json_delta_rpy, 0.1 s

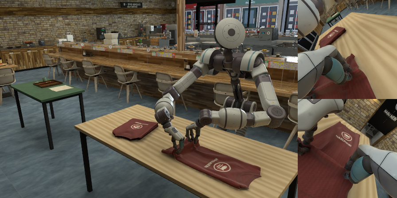R 823 49 56, -1 0 -100, 1 100 0, 1, tips 21 46 153, 29 68 155, 7 67 155. L 645 47 57, -1 0 -100, 0 100 0, 0, tips 22 -42 154, 31 -63 155, 7 -63 155. Base. Camera 2004 1026 909, -66 -69 -30, -72 70 -4

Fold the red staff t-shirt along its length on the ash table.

{"right": {"position": {"x": -0.1, "y": 3.6, "z": 3.5}, "grip": 0.00}, "left": {"position": {"x": 0.2, "y": 3.9, "z": 3.8}}}
